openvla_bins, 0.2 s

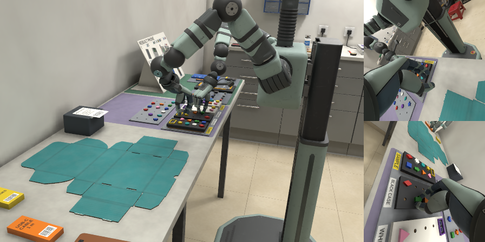R 86 -45 1569, -3 94 35, -78 19 -60, 5, tips 13 26 105, 13 51 105, 5 37 57, -8 35 50. L 5 -33 1311, -3 93 36, -73 22 -65, 21, tips 12 -23 105, 20 -56 105, 5 -56 106, -8 -34 55. Base. Camera 557, 4 -93 -36

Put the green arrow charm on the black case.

128 129 129 128 128 128 0 128 128 128 128 128 128 128 128 128 128 128 128 128 128 128 128 128 128 67 128 128 128 128 128 128 128 128 128 128 128 128 128 128 128
